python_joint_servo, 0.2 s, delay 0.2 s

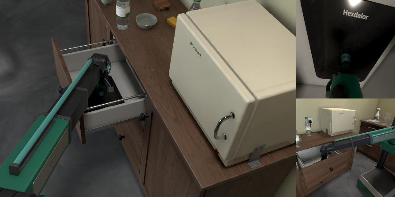R joints 25 75 167 167 0 -75 -58, 764 -328 598, 0 0 -100, -55 84 0, 0. Torso joints 502. Camera -373 -189 1794, 65 -21 -73, -24 -97 7
arm.servo_j([0.431, 1.309, 0.167, 0.167, -0.002, -1.309, -1.011])
arm.gripper.move(0.000)
torso.move(0.502)

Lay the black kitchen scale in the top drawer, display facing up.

arm.servo_j([0.431, 1.305, 0.167, 0.167, -0.002, -1.306, -1.011])
